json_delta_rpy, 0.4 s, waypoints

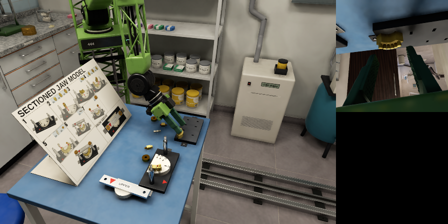R 913 197 912, 47 51 -72, -80 58 -11, 50. Base. Camera 1601 -106 1513, -77 28 -57, 34 94 -1

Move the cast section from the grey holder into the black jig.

{"arm": {"position": {"x": -1.8, "y": 0.3, "z": -0.1}, "rotation": {"roll": -10.9, "pitch": 0.7, "yaw": 13.5}, "grip": 0.45}, "base": {"forward": -0.3, "left": -0.5, "turn_left": 0.0}}
